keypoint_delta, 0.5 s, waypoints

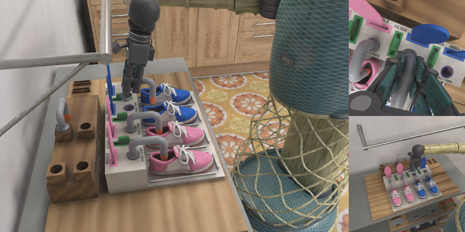R -136 531 815, -23 97 -9, -24 3 97, 19. Base. Camera 721, 0 63 78, 100 0 0

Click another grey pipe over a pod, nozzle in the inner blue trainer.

R491520506512505523521502505 B500500500
